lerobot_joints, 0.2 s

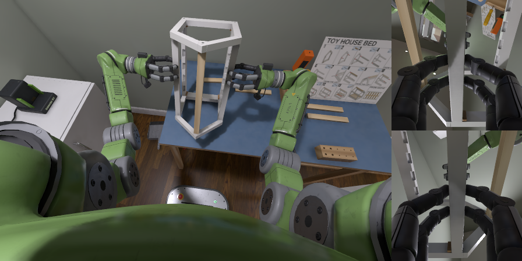R joints 14 12 33 66 142 -130 -95, 543 -63 297, 0 100 0, -95 0 30, 14, tips 19 -14 146, 18 16 146, -18 15 146, -18 -15 146. L joints 23 17 33 58 156 -147 -85, 544 143 299, 0 -100 -1, 96 0 -29, 14, tips 19 14 145, 18 -16 145, -18 -15 145, -18 15 145. Torso joints 661. Base. Camera 97 8 726, 43 6 -90, 13 -99 0
{"right_j1.pos": 14.2, "right_j2.pos": 11.6, "right_j3.pos": 32.9, "right_j4.pos": 66.0, "right_j5.pos": 142.2, "right_j6.pos": -130.3, "right_j7.pos": -94.7, "right_grip.pos": 11, "right_thumb_x.pos": 19.1, "right_thumb_y.pos": -14.2, "right_thumb_z.pos": 145.8, "right_index_x.pos": 18.4, "right_index_y.pos": 16.2, "right_index_z.pos": 146.0, "right_middle_x.pos": -18.4, "right_middle_y.pos": 15.2, "right_middle_z.pos": 145.7, "right_ring_x.pos": -18.4, "right_ring_y.pos": -15.2, "right_ring_z.pos": 145.8, "left_j1.pos": 23.0, "left_j2.pos": 16.8, "left_j3.pos": 32.7, "left_j4.pos": 58.4, "left_j5.pos": 156.2, "left_j6.pos": -146.6, "left_j7.pos": -85.0, "left_grip.pos": 11, "left_thumb_x.pos": 19.3, "left_thumb_y.pos": 14.2, "left_thumb_z.pos": 144.8, "left_index_x.pos": 18.4, "left_index_y.pos": -16.3, "left_index_z.pos": 145.4, "left_middle_x.pos": -18.4, "left_middle_y.pos": -15.1, "left_middle_z.pos": 145.0, "left_ring_x.pos": -18.4, "left_ring_y.pos": 15.5, "left_ring_z.pos": 144.8, "t1.pos": 660.9, "forward.pos": 0.0, "left.pos": 0.0, "turn_left.pos": 0.0}

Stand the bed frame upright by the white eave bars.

{"right_j1.pos": 13.7, "right_j2.pos": 13.7, "right_j3.pos": 34.7, "right_j4.pos": 63.7, "right_j5.pos": 141.8, "right_j6.pos": -129.2, "right_j7.pos": -82.0, "right_grip.pos": 0, "right_thumb_x.pos": 18.6, "right_thumb_y.pos": 24.8, "right_thumb_z.pos": 118.3, "right_index_x.pos": 18.4, "right_index_y.pos": -35.1, "right_index_z.pos": 103.4, "right_middle_x.pos": -18.4, "right_middle_y.pos": -35.7, "right_middle_z.pos": 102.9, "right_ring_x.pos": -18.4, "right_ring_y.pos": 36.2, "right_ring_z.pos": 102.8, "left_j1.pos": 22.9, "left_j2.pos": 19.5, "left_j3.pos": 34.0, "left_j4.pos": 55.7, "left_j5.pos": 156.3, "left_j6.pos": -146.0, "left_j7.pos": -72.2, "left_grip.pos": 0, "left_thumb_x.pos": 18.8, "left_thumb_y.pos": -21.4, "left_thumb_z.pos": 121.0, "left_index_x.pos": 18.4, "left_index_y.pos": 34.5, "left_index_z.pos": 103.5, "left_middle_x.pos": -18.4, "left_middle_y.pos": 33.8, "left_middle_z.pos": 104.8, "left_ring_x.pos": -18.4, "left_ring_y.pos": -33.1, "left_ring_z.pos": 106.8, "t1.pos": 661.2, "forward.pos": -0.1, "left.pos": 0.0, "turn_left.pos": 0.0}
